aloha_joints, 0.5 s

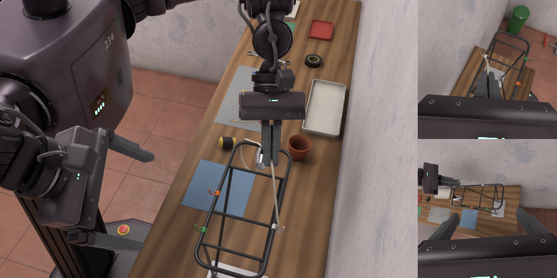R joints 80 115 -25 144 -65 45 -36, 330 -257 492, 54 42 -73, 23 -91 -34, 110. L joints 91 37 -70 112 -71 4 -82, 470 -32 374, 20 -58 -79, -94 -33 0, 2. Torso joints 754. Camera 522 -532 948, -22 65 -73, 95 32 0
[1.587, 0.642, -1.225, 1.951, -1.232, 0.076, -1.437, 0.02, 1.404, 2.013, -0.433, 2.511, -1.140, 0.787, -0.626, 1.00, 0.754]

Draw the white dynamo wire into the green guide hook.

[1.713, 0.533, -1.232, 1.880, -1.193, 0.323, -1.572, 0.03, 1.398, 2.007, -0.423, 2.508, -1.145, 0.788, -0.624, 1.00, 0.752]
